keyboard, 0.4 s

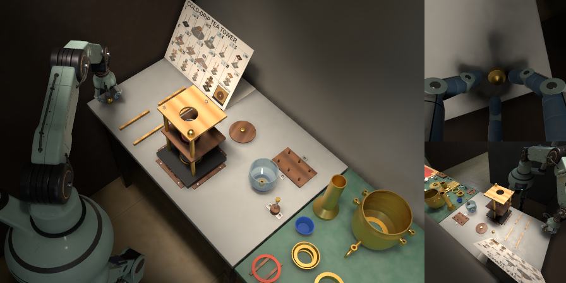R -434 1499 1243, 0 100 0, -97 0 23, 41, tips 0 -28 147, 24 14 147, -25 14 147. Base. Camera 2256, 0 83 56, 100 -1 0

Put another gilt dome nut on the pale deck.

> f19 s2 x30 thumb 0 11 -4 index -14 -8 -6 middle 13 -8 -6
